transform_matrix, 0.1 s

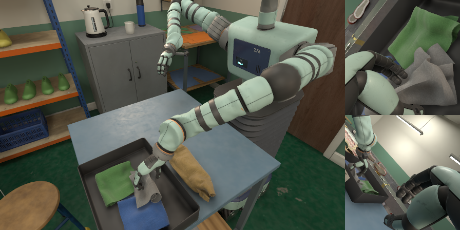R 438 -192 204, 47 36 -81, 63 50 59, 30, tips 13 18 104, 17 61 105, 3 61 105. L 696 161 35, -3 0 -100, -100 0 3, 47, tips 13 -10 104, 18 -69 106, 3 -69 105. Base. Camera 821 516 576, -41 -68 -60, -85 52 -1
right matrix: -0.619 0.632 0.466 0.438 0.785 0.503 0.362 -0.192 -0.005 0.590 -0.807 0.204; gripper: 0.030; thumb: 0.013 0.018 0.104; index: 0.017 0.061 0.105; middle: 0.003 0.061 0.105
left matrix: 0.002 -1.000 -0.029 0.696 -1.000 -0.002 0.001 0.161 -0.001 0.029 -1.000 0.035; gripper: 0.047; thumb: 0.013 -0.010 0.104; index: 0.018 -0.069 0.106; middle: 0.003 -0.069 0.105
base: 0.000 0.000 0.000

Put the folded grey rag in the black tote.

right matrix: -0.619 0.632 0.466 0.438 0.785 0.503 0.362 -0.193 -0.005 0.590 -0.807 0.204; index: 0.017 0.060 0.105
left matrix: 0.002 -1.000 -0.027 0.696 -1.000 -0.002 0.001 0.160 -0.001 0.027 -1.000 0.035; index: 0.017 -0.069 0.105; middle: 0.003 -0.070 0.105
